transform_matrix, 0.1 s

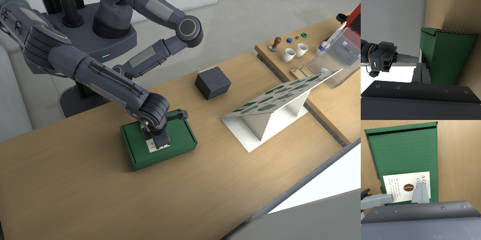R 642 71 96, 1 13 -99, 99 -13 0, 0. L 552 58 87, 99 -5 -14, -14 2 -99, 0. Base. Camera 912 -126 817, -37 37 -85, 51 85 15
right matrix: 0.126 0.992 0.015 0.642 0.983 -0.127 0.132 0.071 0.133 -0.002 -0.991 0.096; gripper: 0.000
left matrix: -0.049 -0.142 0.989 0.552 -0.999 0.018 -0.047 0.058 -0.011 -0.990 -0.143 0.087; gripper: 0.000
base: 0.000 0.000 0.000

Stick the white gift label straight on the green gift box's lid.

right matrix: 0.126 0.992 0.019 0.642 0.983 -0.128 0.134 0.070 0.135 0.001 -0.991 0.083
left matrix: -0.049 -0.139 0.989 0.552 -0.999 0.021 -0.046 0.058 -0.015 -0.990 -0.140 0.088
